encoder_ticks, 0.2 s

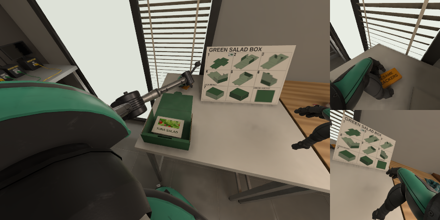R joints 30 33 -21 123 32 -76 34, 521 -119 1013, 22 28 -94, 95 13 27, 96, tips 15 -18 119, 21 112 121, 4 113 122, -12 113 119, -28 110 98. L joints 53 34 -42 61 6 -63 118, 707 407 875, 60 -9 -80, -16 -99 0, 38, tips 15 -10 124, 15 -83 126, 6 -44 74, -10 -41 66, -22 -39 60. Torso joints 278. Base. Head 41 42. Camera 101 55 1334, 49 49 -72, 66 -75 -6
2389,2423,1812,3451,2413,1189,2438,96,15,-18,119,21,112,121,4,113,122,-12,113,119,-28,110,98,2649,2438,1568,2738,2117,1336,3388,38,15,-10,124,15,-83,126,6,-44,74,-10,-41,66,-22,-39,60,278,0,0,2048,2519,2531

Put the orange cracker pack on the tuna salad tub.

2389,2423,1812,3451,2413,1189,2438,96,15,-19,119,21,112,120,4,113,122,-12,112,119,-28,110,99,2649,2438,1568,2738,2117,1336,3388,32,15,-14,124,15,-78,126,6,-44,74,-10,-41,66,-21,-39,60,278,0,0,2048,2519,2531
